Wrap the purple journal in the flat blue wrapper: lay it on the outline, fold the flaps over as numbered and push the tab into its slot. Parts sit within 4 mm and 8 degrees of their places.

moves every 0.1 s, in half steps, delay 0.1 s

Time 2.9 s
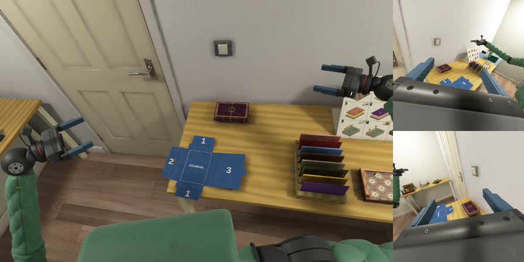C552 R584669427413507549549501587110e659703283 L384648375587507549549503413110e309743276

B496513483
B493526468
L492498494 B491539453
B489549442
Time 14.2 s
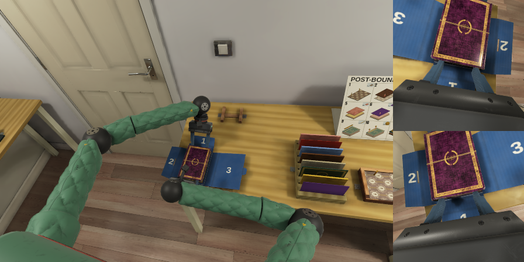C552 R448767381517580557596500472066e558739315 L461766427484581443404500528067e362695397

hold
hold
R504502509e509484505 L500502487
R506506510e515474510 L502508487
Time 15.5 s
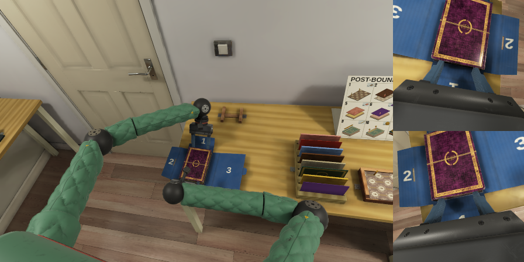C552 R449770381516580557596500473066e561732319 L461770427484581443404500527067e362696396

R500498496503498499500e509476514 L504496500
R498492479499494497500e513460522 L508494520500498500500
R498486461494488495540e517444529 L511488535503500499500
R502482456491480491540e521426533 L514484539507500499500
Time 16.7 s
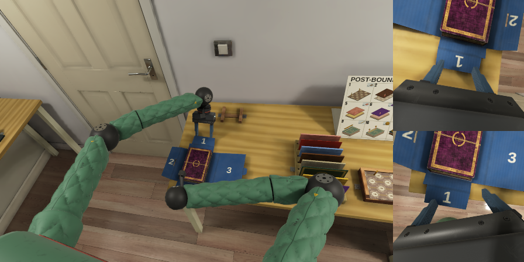C552 R452763366512587547597479515109e570703330 L467766444487588454404500527066e371691398

R517504484487472486500 L508512524508500497500
R513516493491482491500 L506522514505500498500
R506528496496492495500 L503528504
R501526498498498499500e502506496 L499524497
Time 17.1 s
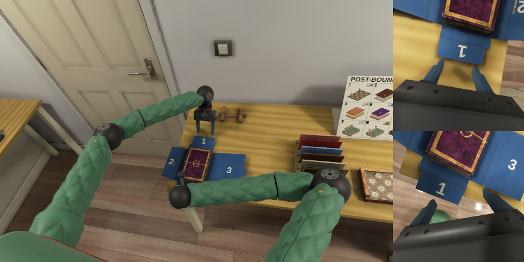C552 R456765363512590541590473534110e572698330 L469769450489590458404500527066e375691398

R498514499 L497514496
R498504499 L497504496
hold
hold
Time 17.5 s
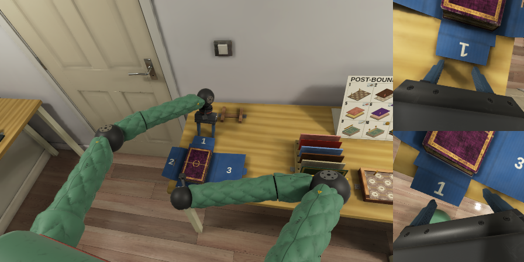C552 R456769363512591541589473535110e572699330 L469773449489590459404500527066e375693398

hold
hold
R499496497
hold
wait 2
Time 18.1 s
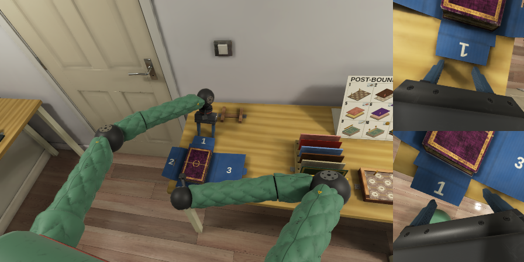C552 R456769363512591541590473535110e572699330 L469773449489590459404500527066e375693398

R501496503499496497500 L499498493
R503496508499490497500 L497498489
R503494513500488496500 L497496487503500499500
R503494511498488495500 L497496487
R501490507500492496500 L498492490500500500500
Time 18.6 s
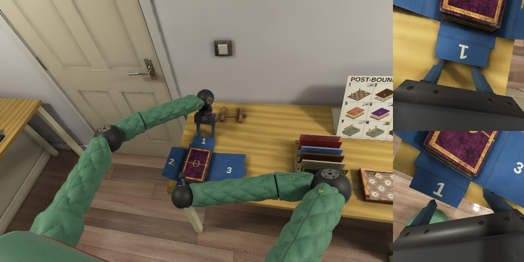C552 R457769365511591541587471540110e573697330 L468773448489591459404500527066e373693398

R499488506502494496500 L499490493497500501500
R497480510503490495500 L498482490496500500500
R497470514503484490500 L497474487495500502500
R496458525506478488500 L495466479492500503500
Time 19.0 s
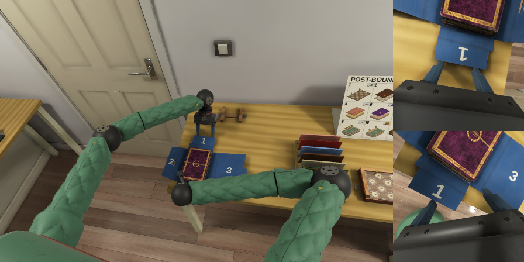C552 R456765367512590543582467547110e572692333 L468771446489590458404500527067e372692398

R496454534507476486500 L492460471489500503500
R497454546507472486500e499436520 L488460462492500503500
R499458551506468488500 L488464458496500500500
R499462558506464492500 L486468452496500500500
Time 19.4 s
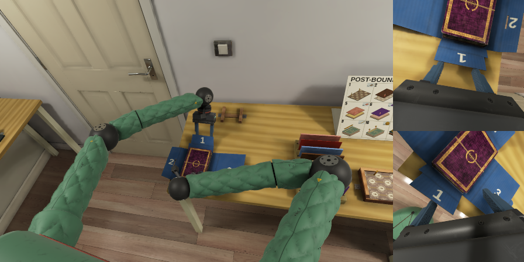C552 R456758374512587548570458558110e571683336 L467764441487587453404500527066e369691398

R499470558504464497500 L485474450
R501478559499464502500 L486482448495500502500
R502488557495464504500 L488488449492500503500
R502502553491466509500e522478484 L490496454491500504500
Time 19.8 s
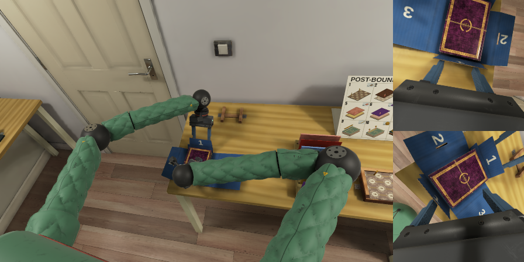C552 R456751388499586551548455575110e575671334 L463759430486586450404500527066e359691398

R500510545487468512500 L491504460489500503500
R499516538484472514500 L490510466487500503500
R499522529480474517500 L491514473489500503500
R497528523479478519500 L494514481489500503500
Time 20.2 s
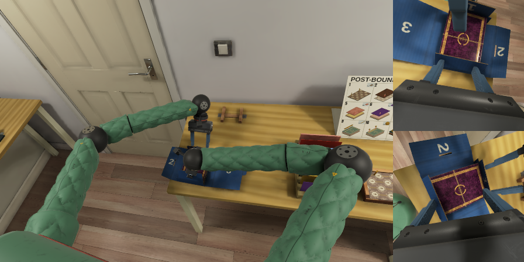C552 R456754397484589542534465587110e578668333 L461760423485582445404500527067e358693397

R497532519477484519500 L497512485490500502500
R500534513474490520500 L497510487493500501500
R502532510474496520500e496532500 L497508489495500502500
R502524505481500515500 L498506490
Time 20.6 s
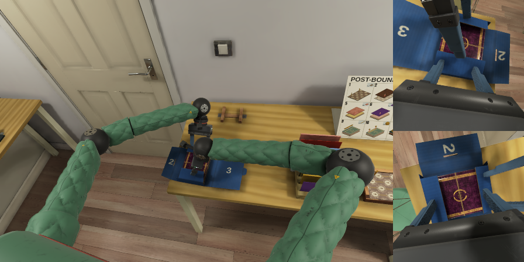C552 R456761402466591522526486595110e579671331 L461763420483578439404500527067e358696396

R501516503487500507500 L499504493
R500510500492500503500 L499500493
R500506500
hold
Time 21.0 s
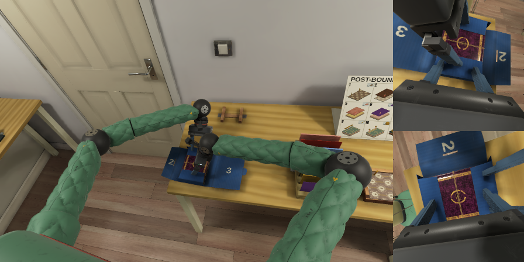C552 R456765403459591511527500596110e579675331 L460764419483577438404500527066e358697396

R501502498500500500500
hold
hold
R499502497
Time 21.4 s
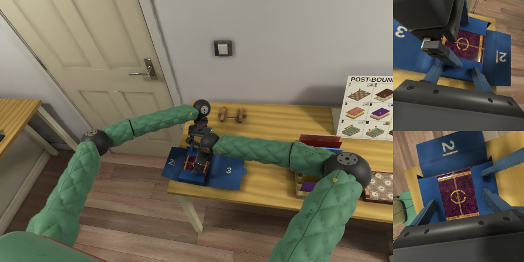C552 R456765403459590511526500596110e579675331 L460764419483577438404500527066e359697396

hold
L495494504502496501500
L492490512502490501500
L486484522504480502500
L479482528505472503500
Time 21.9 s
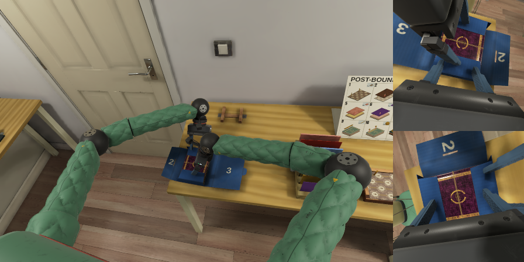C552 R456765403459590511526500596110e579675331 L459763421486577438402499522066e357696396

L472482524505466503500e468492497
L469488513505464503500
L468492506505464503500
L465496502505464503500
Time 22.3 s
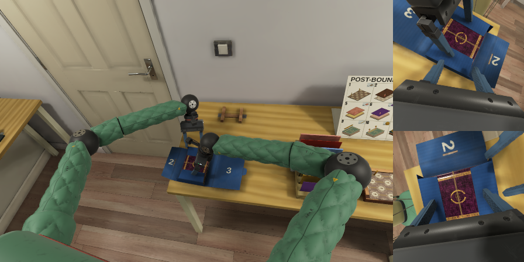C552 R456765403459590511526500596110e579675331 L453761426501580440400496494066e344694395

L465496502505464503500
L465496502506464501500
L466496501507464504500
L462498499507464504500
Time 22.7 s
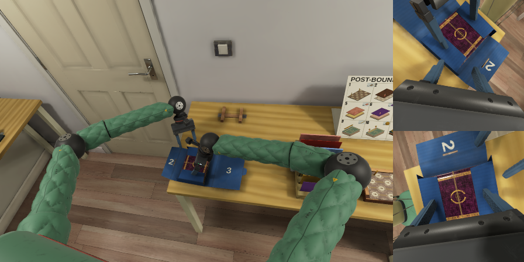C552 R456765403459590511527500596110e579675331 L446760426513582445405496471066e334694392

L462500499505464503500
L461500498505464503500
L462502494505466503500
L461502493505464503500
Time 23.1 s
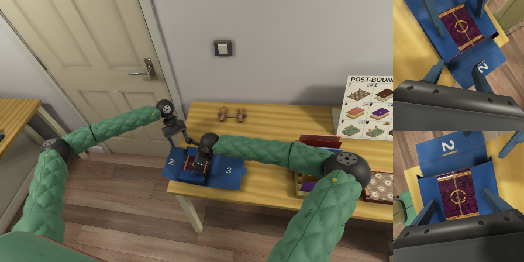C552 R456765403459590511527500596110e579675331 L437761426526585455418495444066e316693385

L461504493505464503500e451494477
L461504493505464503500
L459506492505464503500
L458506490505464503500
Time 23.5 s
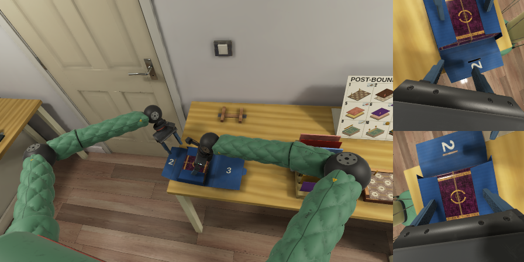C552 R456765403459590511527500596110e579675331 L429762425534587465433496426066e306691380

L458508490507466504500
L457508492507466504500
L457514492505464503500
L464520491505466503500
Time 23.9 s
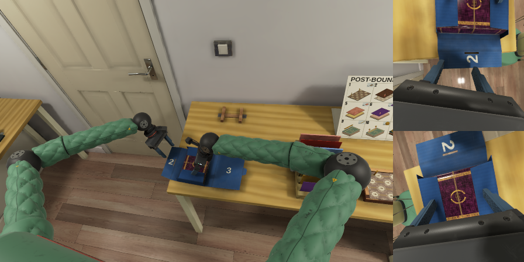C552 R456765403459590511527500596110e579675331 L419765424540590480458499409066e290689371

L477528493504474502500
L489532495504482502500
R501502498 L497526496501488503500
L499516497
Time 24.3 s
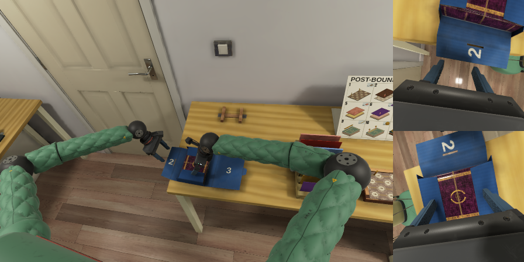C552 R456765403459590511527500596110e579675331 L415772423541590488472500404066e287690367

L501506498500498500500
hold
L501496498
hold
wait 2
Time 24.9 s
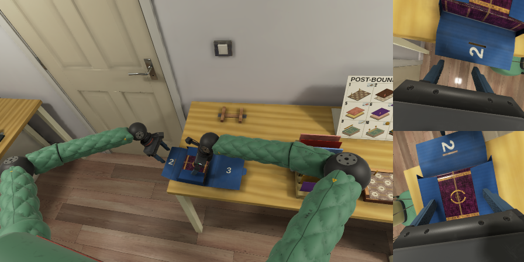C552 R456765403459590511527500596110e579675331 L415773423541590489473500404066e287691367

hold
L504496497
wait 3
L509496496502500501500
L517494493
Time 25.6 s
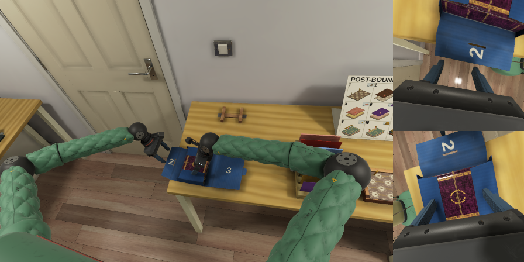C552 R456765403459590511527500596110e579675331 L415773423541590489473500404066e287691367

L517490493
L509486496499498497500
L512476495497500492500e506498505
L517466493497500489500
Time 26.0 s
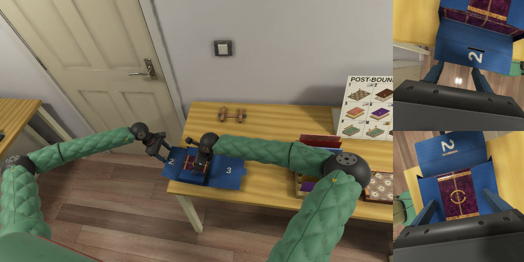C552 R456765403459590511527500596110e579675331 L418771422542590489474500403066e287690368

L532456490497500492500
L546454485499500493500
L557454482498500495500
L559462481496498498500
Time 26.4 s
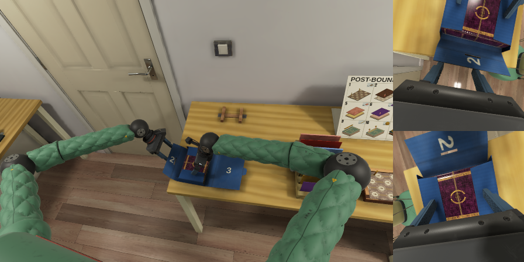C552 R456765404459590511527500596110e579675331 L424764420547587488474501404066e289689369

L554476483491488500500
L544492484483478498500
L531502489479472496500
L520506492482470495500
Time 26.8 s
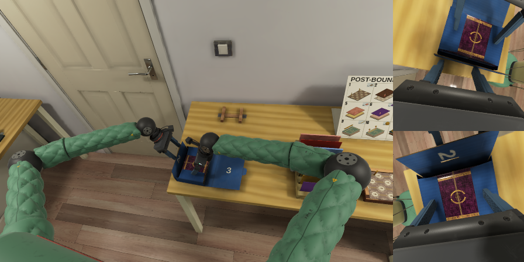C552 R456765404459590511527500596110e579675331 L436759417550585485484492402066e295691373

L517508493483470494500e508514502
L514508494485470490500
L515512497488468489500
L513514497492470489500
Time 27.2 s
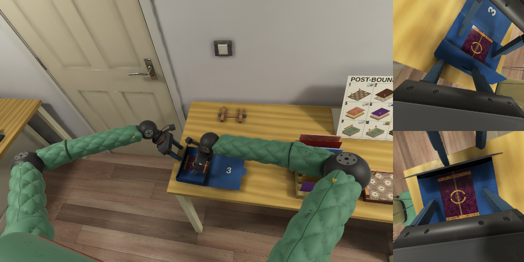C552 R456765404459590511527500596110e579675331 L438761416557581486503481402067e294693372

L511516497497474487500
L508518497503480490500
L506516496505490494500
L504510497504496497500
